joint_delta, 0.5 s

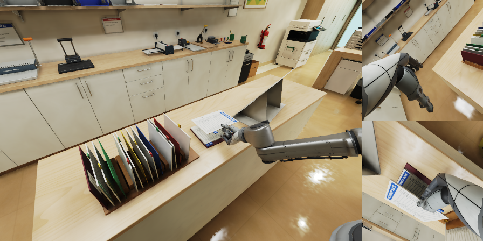R joints 49 83 -86 115 1 -28 -88, 658 -372 82, 97 25 -6, -5 -3 -100, 0, tips 18 45 134, 18 58 135, 7 49 68, -11 47 60. L joints 0 84 45 129 91 -99 35, 429 499 378, 0 0 -100, -100 -1 0, 104, tips 9 10 133, 25 -112 135, 6 -113 135, -11 -113 131. Torso joints 735. Base. Head -14 38. Camera 137 -21 587, 76 -19 -62, -24 -97 0

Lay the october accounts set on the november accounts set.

R501491495492506500496501t505540477i509460474m500500500r500499500 L500500499500500501500500 B500500500
